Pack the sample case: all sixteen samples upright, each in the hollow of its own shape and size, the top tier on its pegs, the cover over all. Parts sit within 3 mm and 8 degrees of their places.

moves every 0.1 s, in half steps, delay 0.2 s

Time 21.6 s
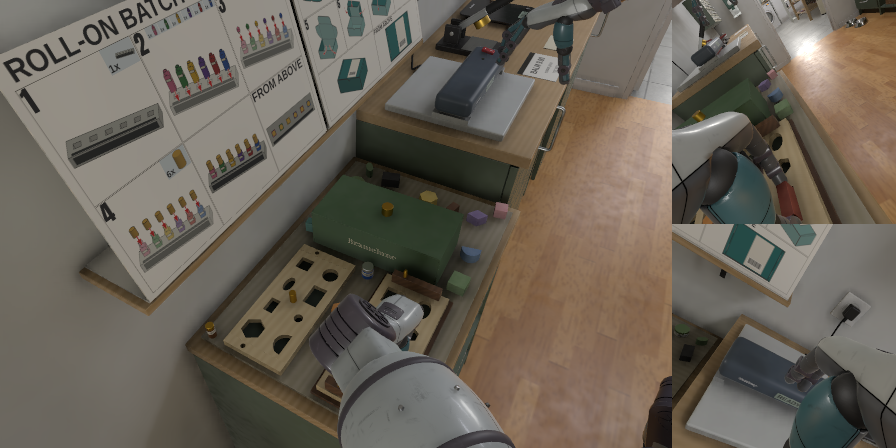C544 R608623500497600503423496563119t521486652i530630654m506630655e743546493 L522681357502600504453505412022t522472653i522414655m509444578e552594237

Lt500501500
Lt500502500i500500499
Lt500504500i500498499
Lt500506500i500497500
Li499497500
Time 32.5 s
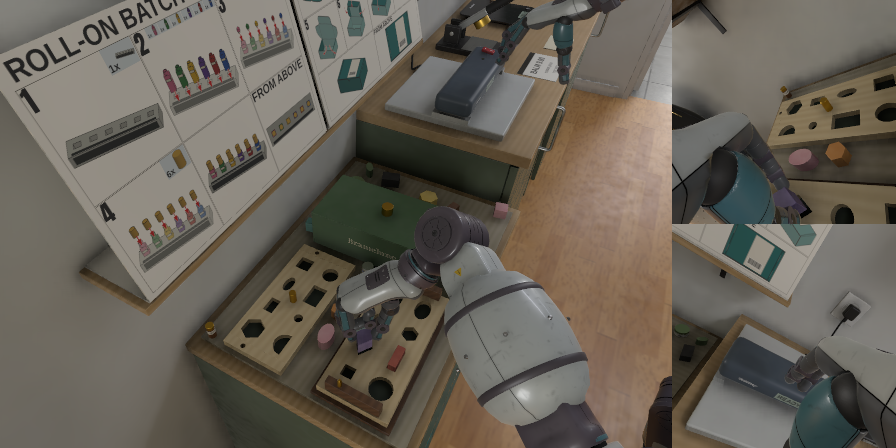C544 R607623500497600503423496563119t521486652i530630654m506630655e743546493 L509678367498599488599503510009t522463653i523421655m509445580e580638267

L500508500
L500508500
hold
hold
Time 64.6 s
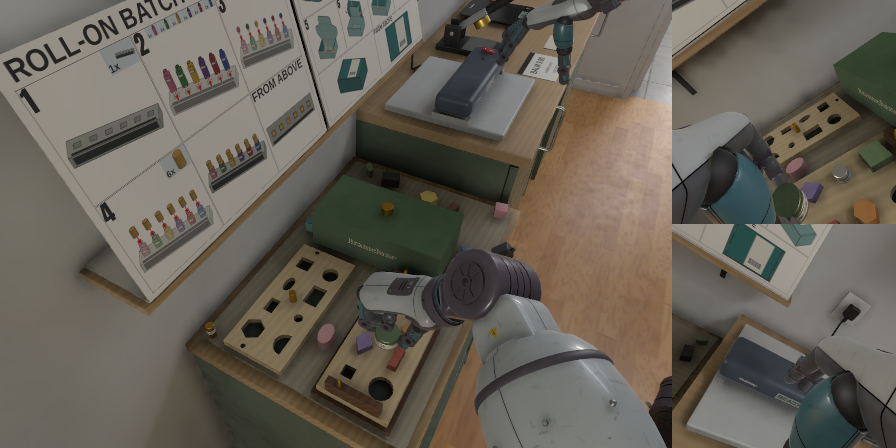C544 R608623500496600502423496563119t521486652i530630654m506630655e743546493 L517664354496600502588505452022t521473653i523417654m509445579e572609227

L496548481t502491499m500499499
L500526493
hold
hold
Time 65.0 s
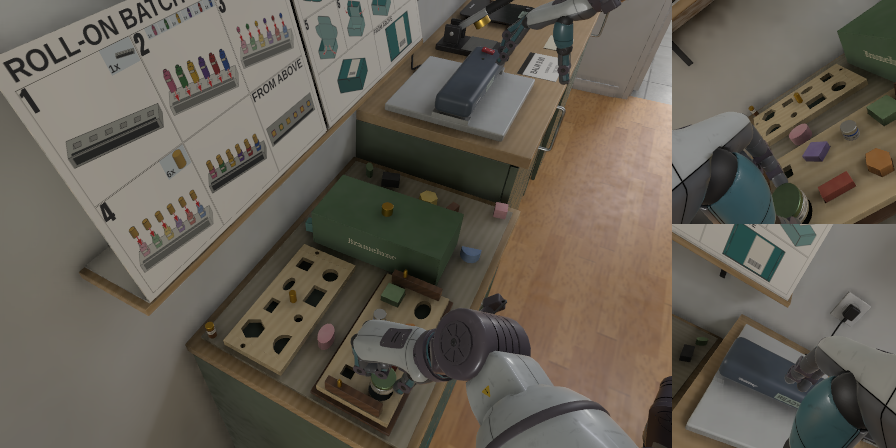C544 R608623500497600502423496563119t521486652i530630654m506630655e743546493 L515677344497600501588503452022t521473653i523417654m509445579e576605220

hold
L499506498498500501500
L497510500496500501500
L497512500
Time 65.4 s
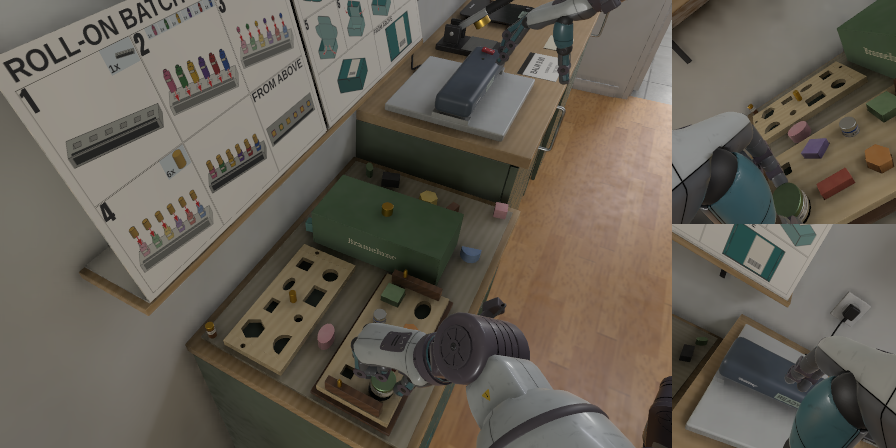C544 R608623500497600503423496563119t521486652i530630654m506630655e743546493 L515678344497600501588503452022t522473653i523417654m509444578e576605220

L498510501
L500510500
L502508499
L502506499t499491498
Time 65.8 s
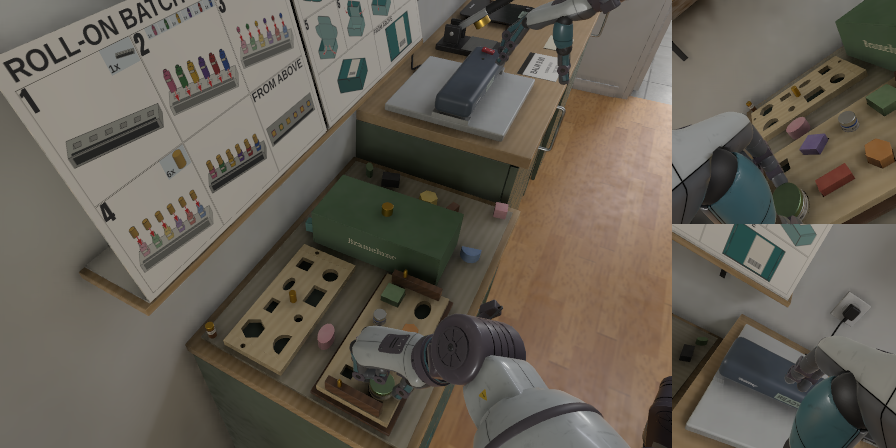C544 R607623500497600503423496563119t521486652i530630654m506630655e743546493 L515681344497600499588502452022t522472653i523416654m509444578e576607221

hold
hold
hold
L500502500t500496499i500505499
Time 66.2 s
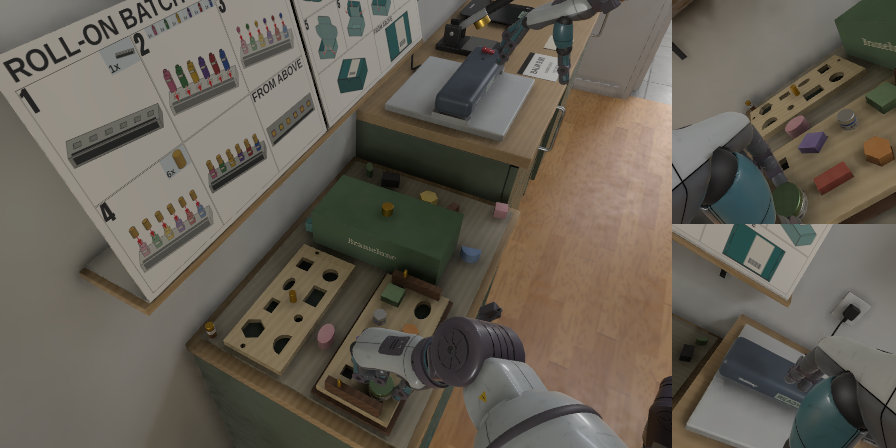C544 R607623500497600502423496563119t521486652i530630654m506630655e743546493 L515681344497600499588502452022t522472653i523416655m509444578e577607222

Lt501500500i500501500
Lt500501500i500499500
hold
Lt500501500i500499500
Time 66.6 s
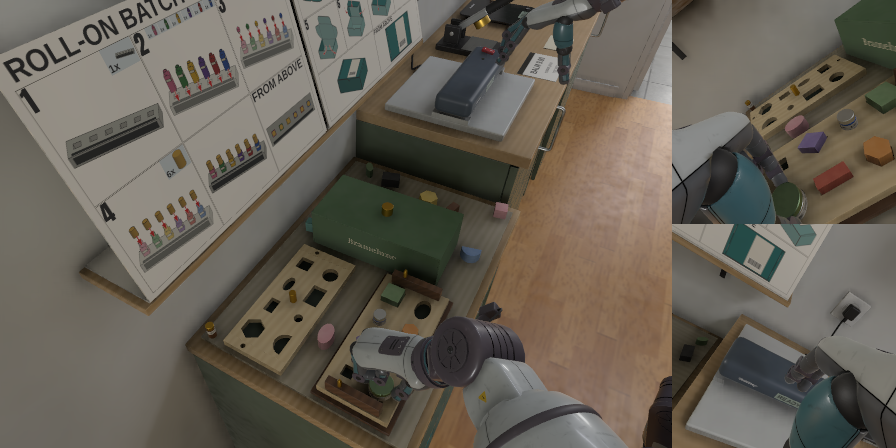C544 R608623500497600503423496563119t521486652i530630654m506630655e743546493 L515682344497600499588502452023t522472653i522415655m509444578e577607222

Lt500502500
Lt500506500i499496499
Lt500507500
Li500497500m500500502
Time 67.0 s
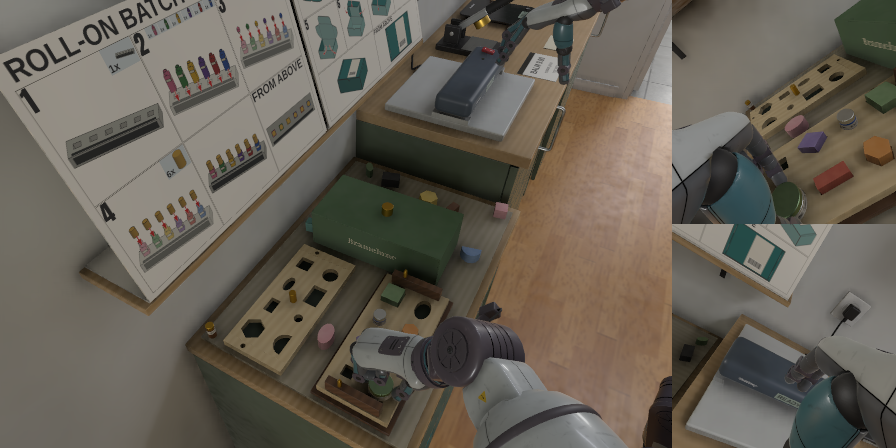C544 R608623500497600502423496563119t521486652i530630654m506630655e743546493 L515682344497600499588502452024t522473653i522413655m509444578e577607222

L500498500t500501500i500497500m500501507
L500488500t500503500i500494500m500502509
L498476501500502500500t500506500i499491500m500502509
L493466507500512500500i499492500m500500507
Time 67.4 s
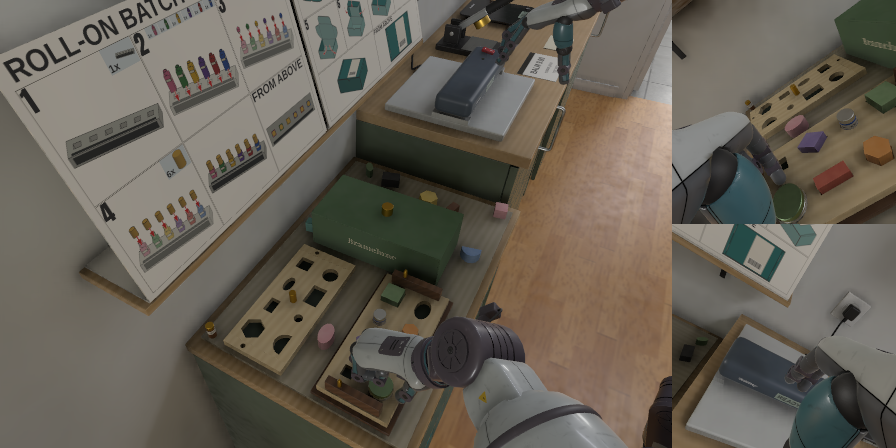C544 R607623500497600503423496563119t521486652i530630654m506630655e743546493 L515682344497600499588502452032t522479653i522409654m509445583e577607222

L487464516500524500500
L478470528502540499500m500500503
L471478535502554499500
L466484539502560499500
